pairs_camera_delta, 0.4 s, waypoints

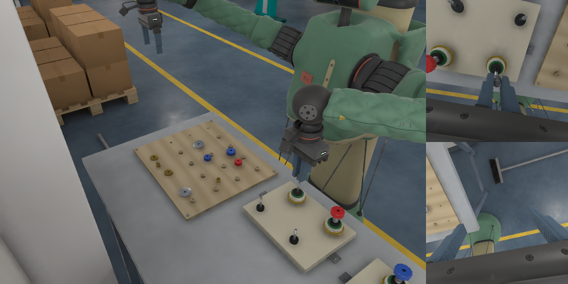R -225 -361 1195, 3 81 59, -51 -49 70, 110. L 225 84 830, 3 81 59, -52 -49 70, 12. Camera 1497, -3 -81 -59

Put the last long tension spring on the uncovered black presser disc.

R: position x=-1 y=+1 z=+0 rotation rx=+0.0 ry=+0.0 rz=-0.1 | L: position x=+3 y=+0 z=-1 rotation rx=-0.1 ry=+0.2 rz=-0.4 grip=-3
